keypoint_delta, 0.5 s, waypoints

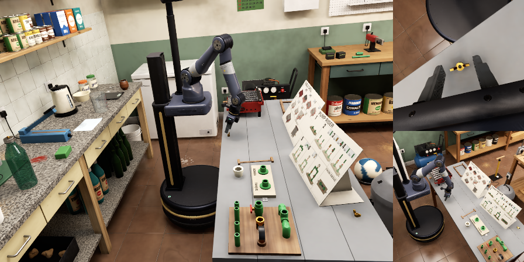R 114 863 1738, -31 94 15, 42 -1 91, 48. Base. Camera 914, -5 44 90, 99 10 0

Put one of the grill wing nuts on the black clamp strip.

R506530500499499497496499498 B500500500
